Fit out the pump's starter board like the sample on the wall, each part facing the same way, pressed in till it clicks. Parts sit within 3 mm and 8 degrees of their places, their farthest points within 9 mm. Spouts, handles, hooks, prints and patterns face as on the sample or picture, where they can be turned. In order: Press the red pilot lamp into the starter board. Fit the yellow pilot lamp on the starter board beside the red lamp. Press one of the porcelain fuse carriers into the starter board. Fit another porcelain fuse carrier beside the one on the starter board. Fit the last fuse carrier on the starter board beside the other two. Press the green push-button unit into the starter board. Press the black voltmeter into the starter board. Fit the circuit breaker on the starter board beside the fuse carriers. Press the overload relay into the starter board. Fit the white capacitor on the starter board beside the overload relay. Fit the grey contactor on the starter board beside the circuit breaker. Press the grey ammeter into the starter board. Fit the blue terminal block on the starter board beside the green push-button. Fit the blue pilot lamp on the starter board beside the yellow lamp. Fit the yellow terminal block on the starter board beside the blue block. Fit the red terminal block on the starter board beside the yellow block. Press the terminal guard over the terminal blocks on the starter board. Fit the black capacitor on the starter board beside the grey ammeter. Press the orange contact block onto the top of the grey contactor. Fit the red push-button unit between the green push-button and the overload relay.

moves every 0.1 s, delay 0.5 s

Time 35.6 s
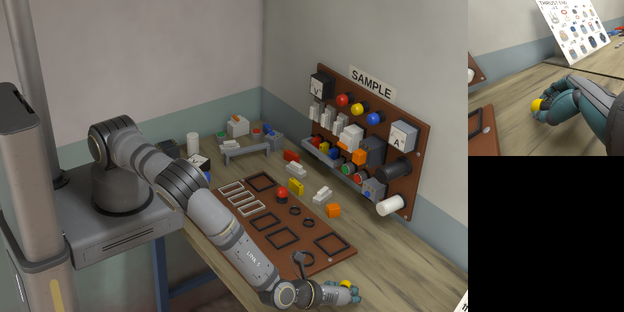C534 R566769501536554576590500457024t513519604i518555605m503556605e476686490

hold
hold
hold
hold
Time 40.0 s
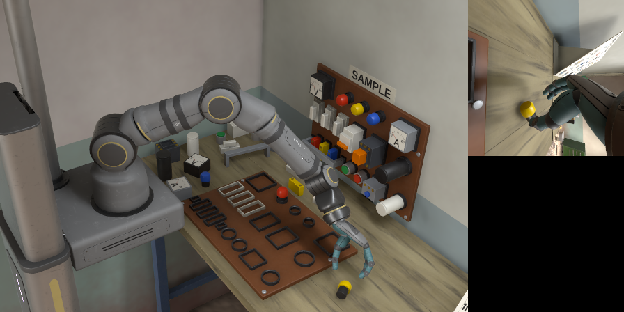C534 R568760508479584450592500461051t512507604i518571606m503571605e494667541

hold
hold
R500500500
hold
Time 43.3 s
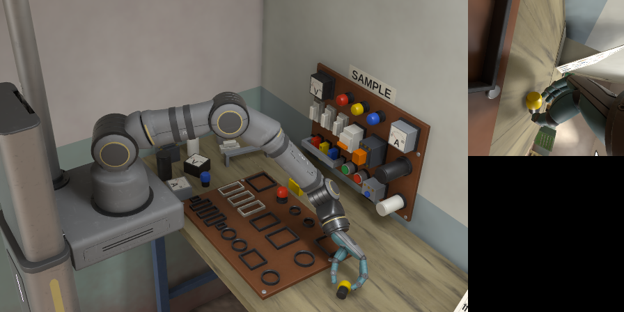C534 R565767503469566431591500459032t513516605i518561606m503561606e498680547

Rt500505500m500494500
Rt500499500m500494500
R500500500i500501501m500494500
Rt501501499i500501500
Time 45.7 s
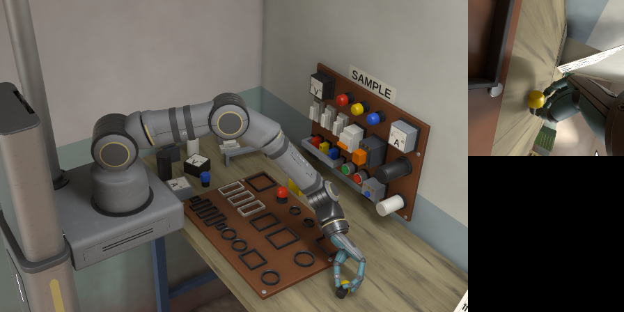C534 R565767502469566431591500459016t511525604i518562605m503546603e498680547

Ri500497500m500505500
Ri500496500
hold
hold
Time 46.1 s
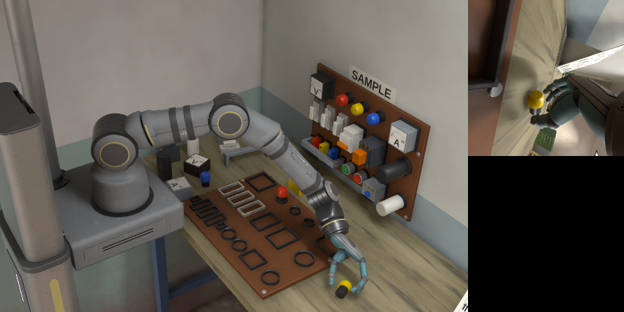C534 R565767502469566431591500459048t512509604i518575605m503566605e498680547

R502491506
R505483512
R508475518
R509474520
R507479516
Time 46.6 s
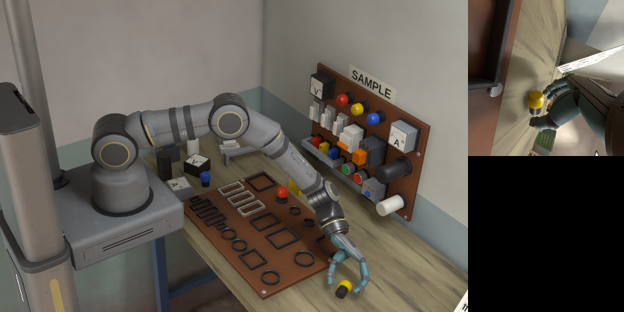C534 R565767502469566431591500459050t512508604i518571605m503571605e498680547

R505485511
R503492506
R502495503
hold
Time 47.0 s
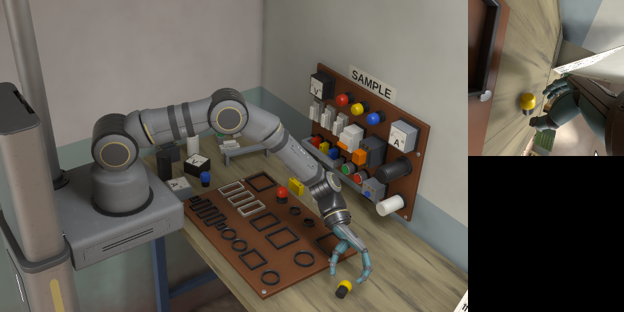C534 R567761507469566431591500459050t512508604i518570605m503571605e497677548

hold
hold
R502502502502504499500
R505505504503508498500
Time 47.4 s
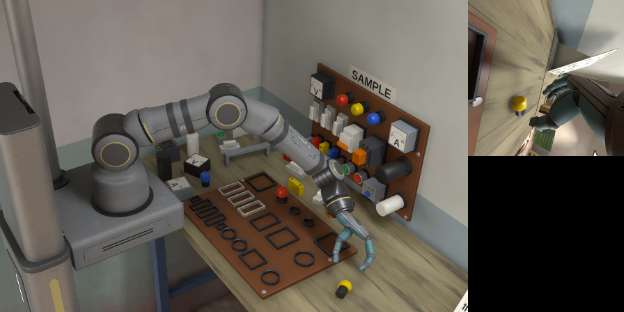C534 R569757510469566431591500459050t512508604i518570605m503571605e497676549

R507510506504511498500
R507513506505511498500
R504513503504508498500
R500510499
hold
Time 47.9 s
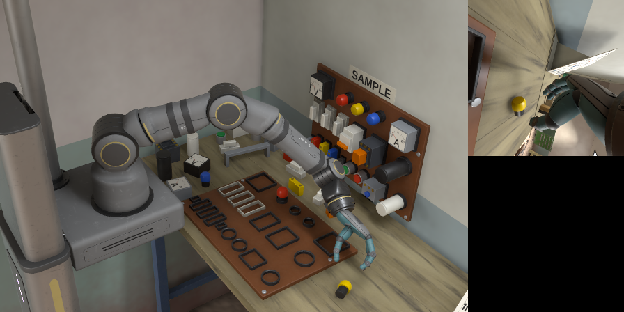C534 R569757510468567433590500457050t512508604i518570605m503571605e497677549

hold
R500500499
hold
hold
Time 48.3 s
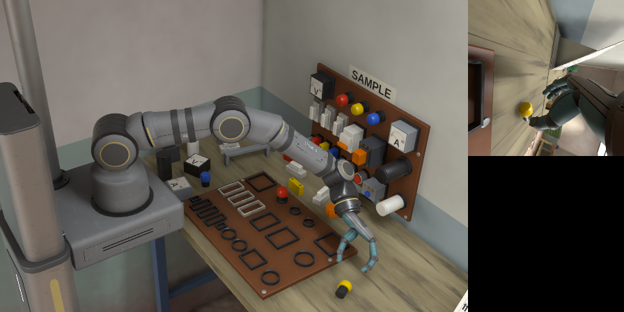C534 R571761512462570440585500447050t512508604i518570605m503571605e499684548

R497505495t500506500i500495500m500495500
R494510490500501500500
R491516485i500495500m500495500
R490518484t500504500i500495500m500495500
R491516486t500504500i500495500m500495500
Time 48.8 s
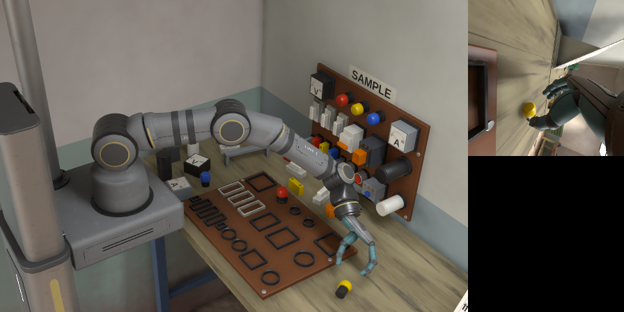C534 R571762512462571440584500446050t512508604i518570605m503571605e499685547

R493511490i500495500m500495500
R496506494t500503500i500495500m500495500
R498503497t500504500i500495500m500495500
Ri500495500m500495500
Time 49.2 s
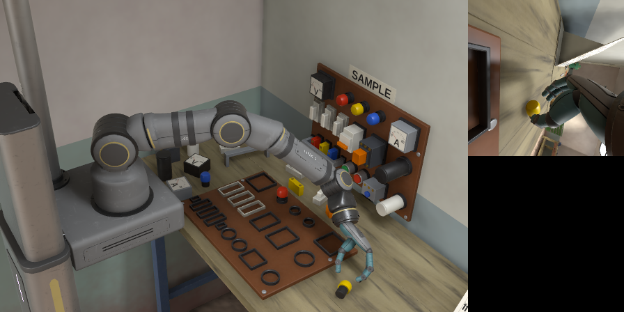C534 R569766508462571441584500446039t512513604i518565605m503566605e499685547

Rt500504500i500498500m500495500
Rt501500500i500499500m500499500
Rt501511498i499493498m500497499
Rt502521494i499487496m500494497
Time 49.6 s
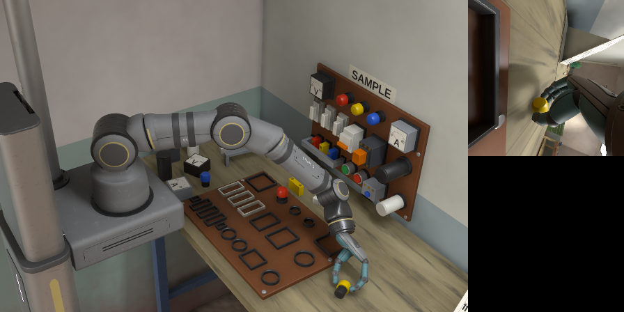C534 R566770505462571441584500446028t512517604i518559605m503559605e499686546

Rt503528490i499482494m501491496
hold
Rt503527491i499481494m501490497
R500496500
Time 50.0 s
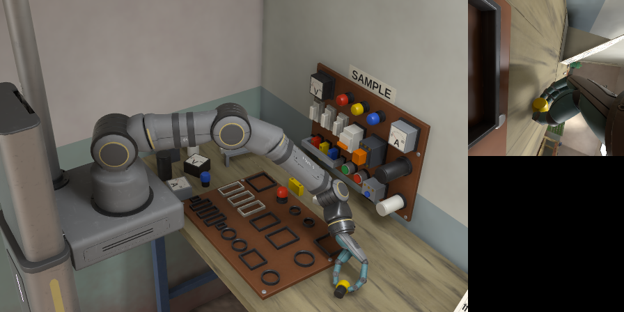C534 R566770505462571441584500446026t513518604i518557605m503556606e499686546

R500490500
R503483502
R509478505502500499500
R514480509505500497500
R519484511509500494500
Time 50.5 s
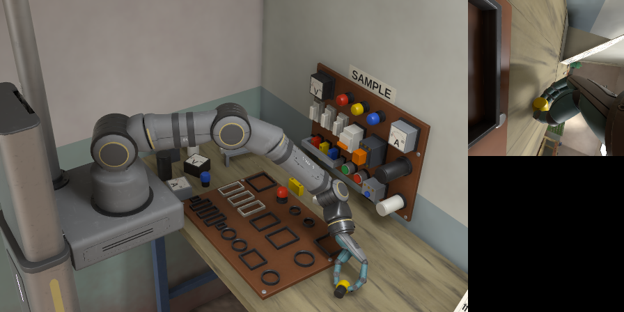C534 R566770505462571441584500446023t513520604i517556605m504555605e499686546

R521490514511500492500
R521493516512500491500
R520494517513500491500
R519494519513499491500e500496492
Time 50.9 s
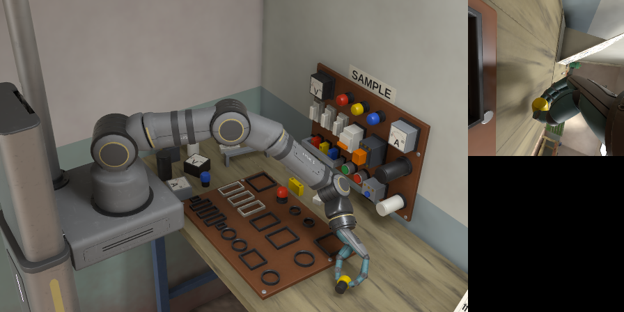C534 R567765505462571441584500446023t513520604i517556605m504555605e499683546

R518494520513499491500
R516494521513499491500
R514495522513500491500
R512495523513500491500t502527490i500482493m500491496
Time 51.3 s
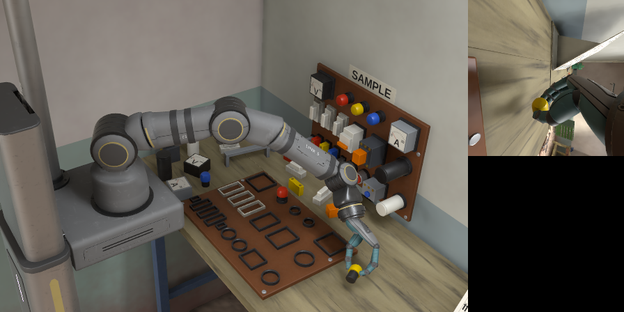C534 R575761511469582451584500446023t513520604i517556605m504555605e499681544

R510495524513500491500
R507495526513499491500
R503495526513499491500
R500495526513499491500
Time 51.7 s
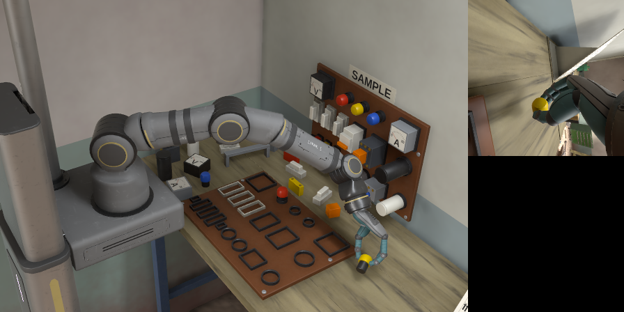C534 R581760517477590463584499446023t513520604i517556605m504555605e498680542

R497495526513500491500
R495496526513500491500
R492496526513500492500
R489497525513499492500
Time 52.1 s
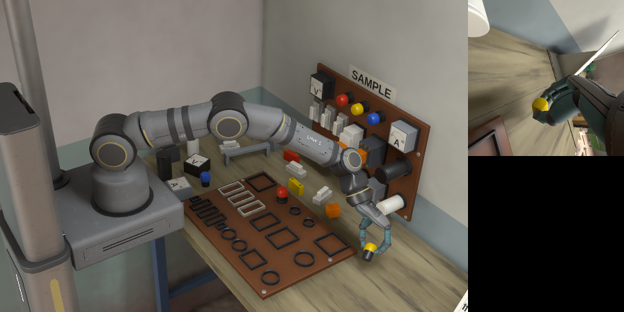C534 R585759526487597477584499446023t513520604i517556605m503555605e498677542

R487497524514499492500
R485498523514500491500
R483498523513500491500
R481499522513500491500
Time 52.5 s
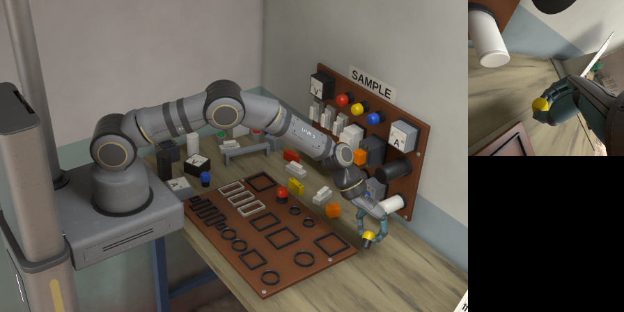C534 R585757536498600492584498446023t513520604i517556605m503555605e495670543

R478503519513500493500
R478501518513500494500t501527490
R480499517512500493500
R481495517512500492500
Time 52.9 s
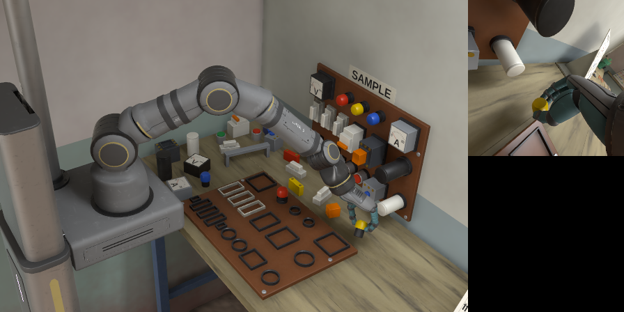C534 R580756546509599510584498447023t513520604i517556605m503555605e490661548

R481495516512500490500e477517549
R479496515512500490500e480515538
R478498515512500490500e482513530
R477499515513500491500e484510523
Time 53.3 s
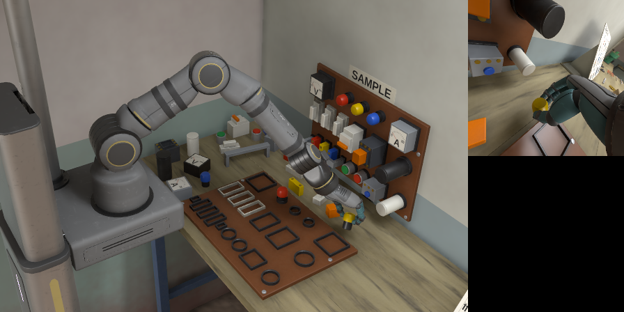C534 R573757553517595525585499447023t512520604i517556605m503555605e484661567

R476500514513500491500
R475500514513499491500
R475501513513499491500
R475502513513499491500
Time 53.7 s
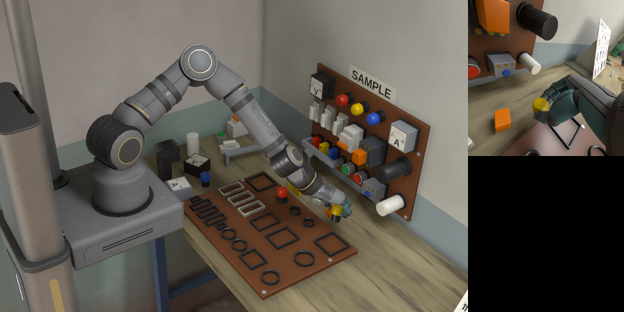C534 R567756558526589537584498446023t511520604i517556605m503555605e478665579

R475502512513500492500
R474502512513500492500
R473503512513500492500e493511509
R472503512511500492500
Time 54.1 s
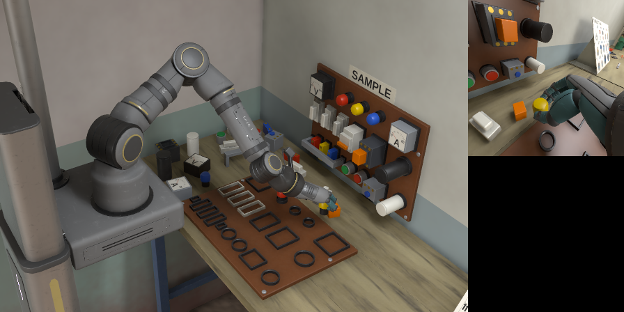C534 R558755565536578552584496446023t511520604i517556605m503555605e472668588

R474505510509500494500t504527490
R482508507
R491509503
R498507501
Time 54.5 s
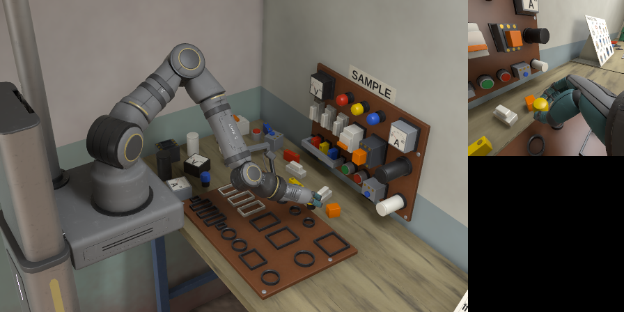C534 R549755569543565563584496446023t511520604i517556605m503555605e469671591

hold
R500501500500499500500
hold
hold
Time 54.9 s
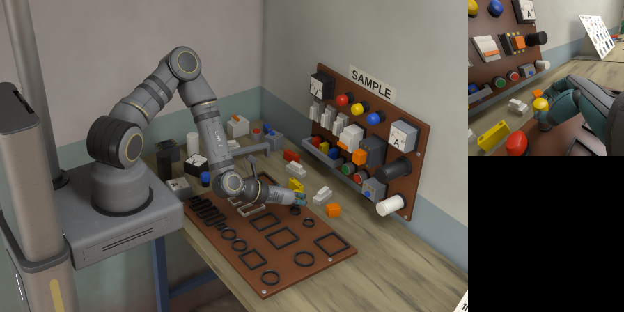C534 R542757573547555568584496445023t511520604i517556605m503555605e468674593

R501500499
hold
hold
R501500499499500502500
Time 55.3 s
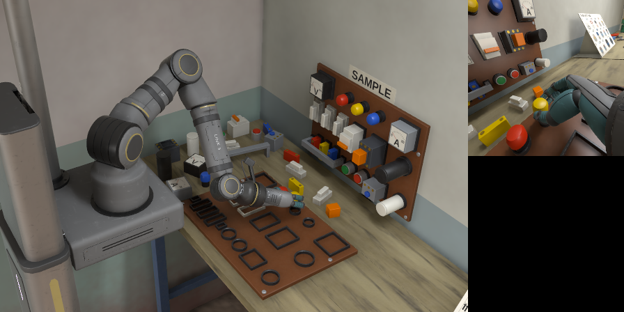C534 R541758573547555569584496446023t512520604i517556605m503555605e468675593

R502500499496500506500
R503500499494500509500
R503500499493500510500
R503500499493500511500
R503500500492500511500e494485497
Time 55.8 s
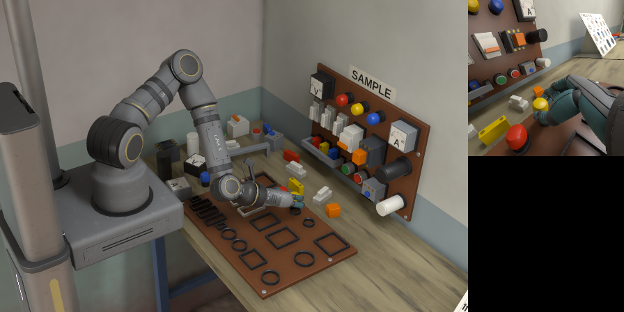C534 R541758573547555569584496446023t512520604i517556605m503555605e468675593

R502502500494500508500
R501504500496500505500
R501506500
R501507499
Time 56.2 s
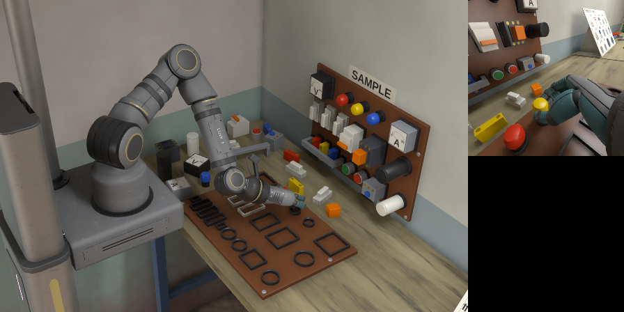C534 R542759572540565564584501446023t512520604i517556605m503555605e467670592

R500506499
hold
R500501500
hold
